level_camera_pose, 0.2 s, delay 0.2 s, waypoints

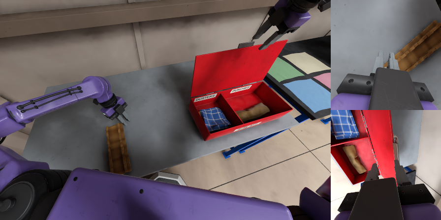R 374 231 482, -9 95 30, -28 -32 91, 43. L -195 513 279, 29 94 -18, -52 -1 -85, 16. Base. Head 9 56. Camera 601, 0 83 56, 100 0 0
R594558370491595530472468591043 L451628320529594482448499415016 B500500500 E500500

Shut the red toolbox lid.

R591558375490594532473467590040 E500499
